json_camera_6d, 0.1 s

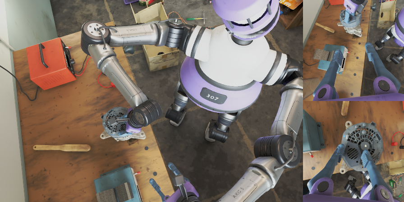R -111 100 826, -47 30 83, 5 -93 36, 46. L 38 238 657, -44 -30 85, 77 -60 19, 61. Camera 977, -5 -37 -93
{"right": {"position": [-0.111, 0.100, 0.826], "rotation": [-0.880, -0.212, -0.424, 0.049, -0.930, 0.364], "gripper": 0.046}, "left": {"position": [0.038, 0.238, 0.657], "rotation": [-0.452, -0.740, -0.499, 0.774, -0.603, 0.192], "gripper": 0.061}}

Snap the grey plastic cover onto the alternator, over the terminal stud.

{"right": {"position": [-0.112, 0.102, 0.834], "rotation": [-0.880, -0.213, -0.425, 0.050, -0.931, 0.363], "gripper": 0.036}, "left": {"position": [0.038, 0.238, 0.657], "rotation": [-0.452, -0.740, -0.498, 0.774, -0.603, 0.192], "gripper": 0.061}}
